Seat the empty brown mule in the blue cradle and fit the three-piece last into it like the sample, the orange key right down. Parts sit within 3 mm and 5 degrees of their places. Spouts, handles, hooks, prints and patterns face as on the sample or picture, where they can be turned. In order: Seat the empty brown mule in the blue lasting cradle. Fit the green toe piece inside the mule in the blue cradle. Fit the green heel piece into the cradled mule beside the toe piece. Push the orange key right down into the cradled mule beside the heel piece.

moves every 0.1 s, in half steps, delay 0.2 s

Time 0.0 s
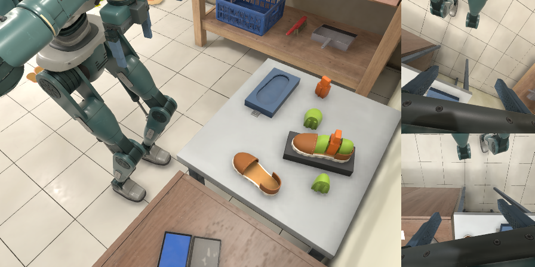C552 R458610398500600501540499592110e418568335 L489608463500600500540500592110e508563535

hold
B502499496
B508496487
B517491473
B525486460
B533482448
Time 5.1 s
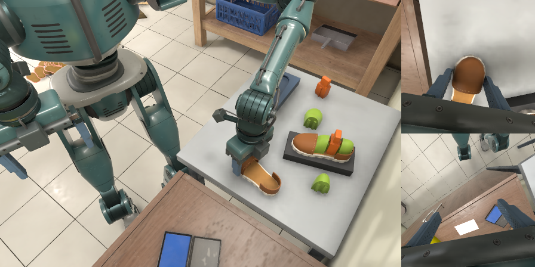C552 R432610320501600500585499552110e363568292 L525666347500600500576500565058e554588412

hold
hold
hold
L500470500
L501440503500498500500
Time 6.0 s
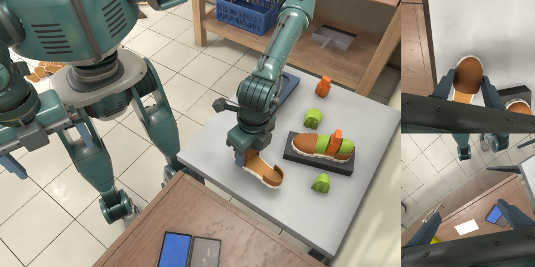C552 R432610320501600501585499552110e363568292 L525655349500600500572500569050e555584416

L527492580500432500500
L529502581500430500500
L529508581502430501500
L530508579502432501500
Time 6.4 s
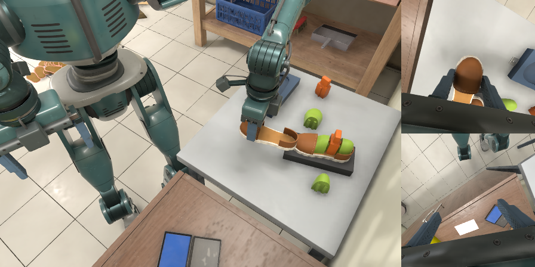C552 R432610320501600501585499552110e363568292 L531647365500600500531500595050e556579438

L530508579500432500500
L530506579500430500500
L530506579502430501500
L530508577502432501500
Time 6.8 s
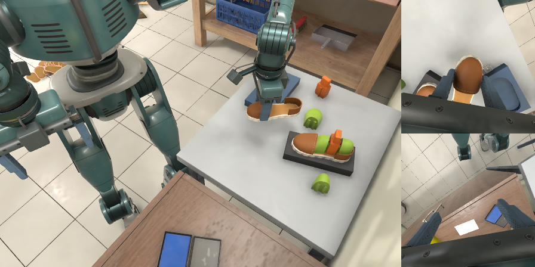C552 R432610320501600501585499552110e363568292 L538649383500600500480500598050e550577457

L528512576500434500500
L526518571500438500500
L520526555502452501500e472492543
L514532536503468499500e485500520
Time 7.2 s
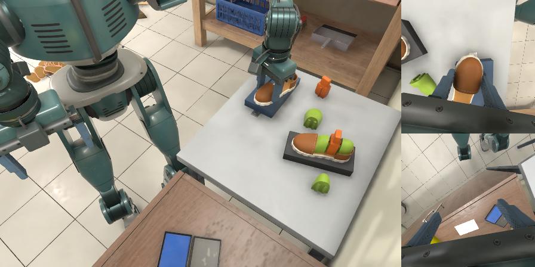C552 R432610320501600501585499552110e363568292 L543650397500600500440500580050e544574469

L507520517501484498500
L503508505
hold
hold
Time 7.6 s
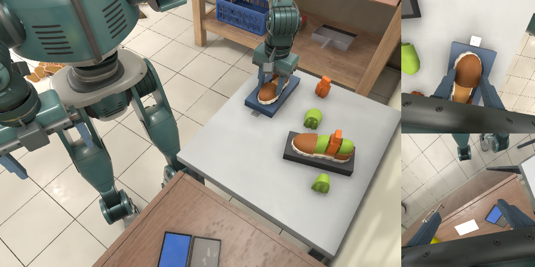C552 R432610320501600501585499552110e363568292 L547655406500600500421500561047e539573475

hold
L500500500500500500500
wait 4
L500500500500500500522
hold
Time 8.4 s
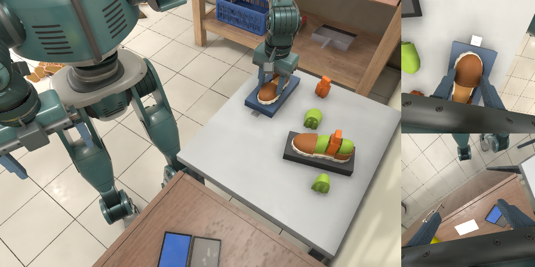C552 R432610320501600500585499552110e363568292 L547655406500600500421500561048e539573475

hold
hold
hold
hold
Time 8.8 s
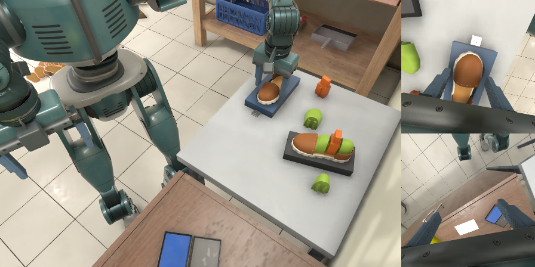C552 R432610320501600500585499552110e363568292 L547655406500600500421500561070e539573475

L500504500
L500512500
L498518499500502500500
L498518499
L498514499
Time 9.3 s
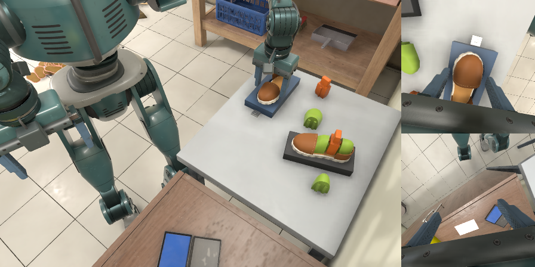C552 R432610320501600500585499552110e363568292 L547657406500600500421500561070e540573475

L500508500
hold
hold
L500500500500500500477
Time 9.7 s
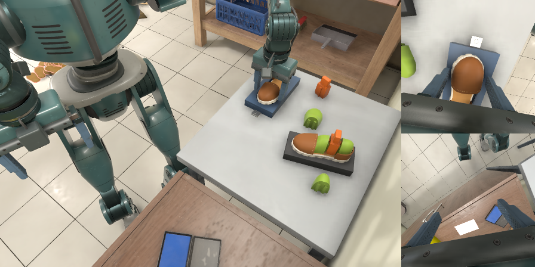C552 R432610320501600500585499552110e363568292 L546660406500600500421500562070e541574474

hold
hold
hold
hold
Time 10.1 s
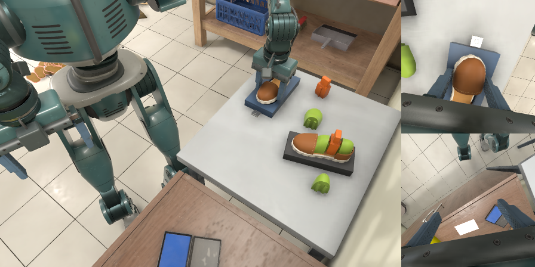C552 R432610320501600500585499552110e363568292 L547660406500600500421500562059e541574474

hold
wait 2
L501498503500496500500
L505498506502494501500
L503504503
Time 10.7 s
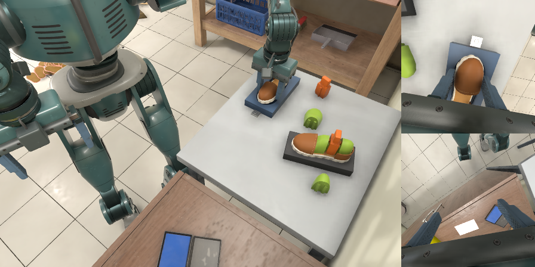C552 R432610320501600500585499552110e363568292 L546660406500600500421500561052e541574474

L502510501
L500512500
L500514500
L500512500
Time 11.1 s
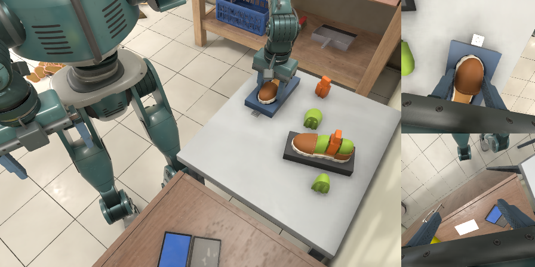C552 R432610320501600500585499552110e363568292 L547660407500600501419499559052e541574473

hold
hold
L499506502503500503500
L499500502506502506500
L499502502508502509500
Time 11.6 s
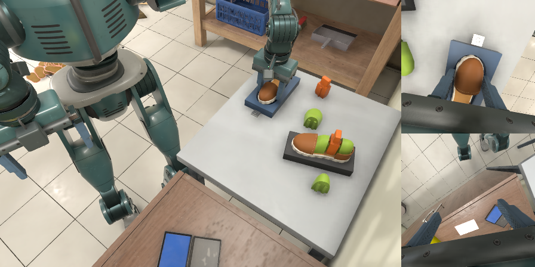C552 R432610320501600500585499552110e363568292 L547661407500600501419499559051e541574473

L500502500508500509500
L500506500506500508500
L500506500
hold
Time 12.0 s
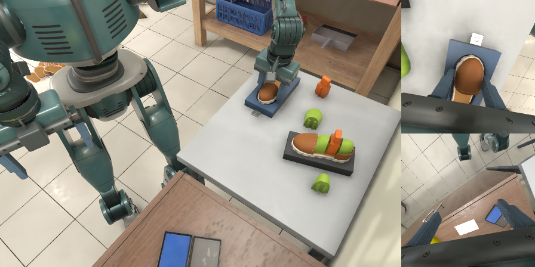C552 R432610320501600500585499552110e363568292 L547661407494600507420491559051e543575470

L500506500
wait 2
L500502500500500500519
L500496500
L503474499
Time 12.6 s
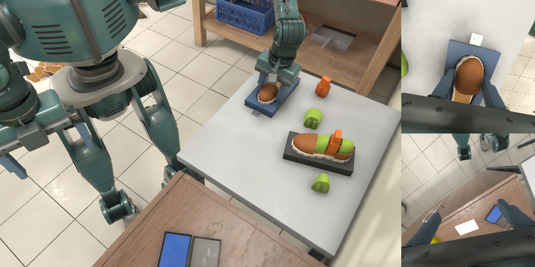C552 R432610320501600500585499552110e363568292 L547661407493599507420490559051e543575470

L506452494500498500500
L527444475499494497500
L551452451497492497500
L570476432495488494500
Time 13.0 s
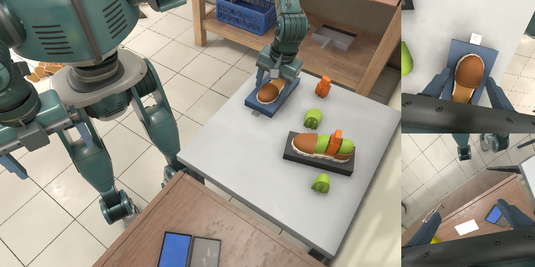C552 R432610320501600501585499552110e363568292 L547656406493599507420490559070e542574471

L577500424494486494500
L577512424494486494500
L573514429494488492500
L555512444496490492500
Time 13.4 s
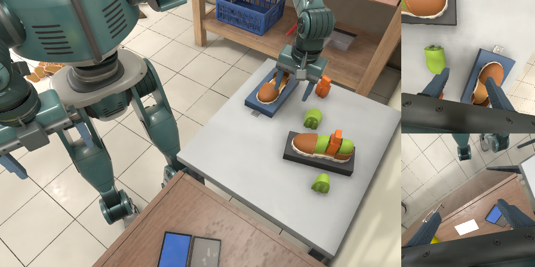C552 R432610320501600500585499552110e363568292 L561650393496600503415495552070e548577462

L537508461497494495500
L521504481
hold
hold
